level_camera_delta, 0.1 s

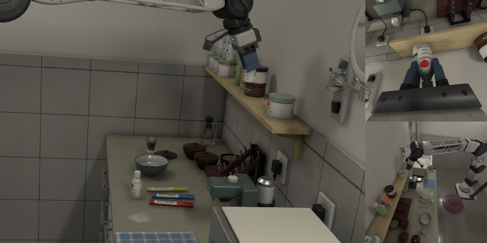R 218 237 1502, 41 91 6, -16 0 99, 30. Camera 713, 2 27 96, 100 -9 0

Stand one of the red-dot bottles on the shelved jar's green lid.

R550500495500500499495
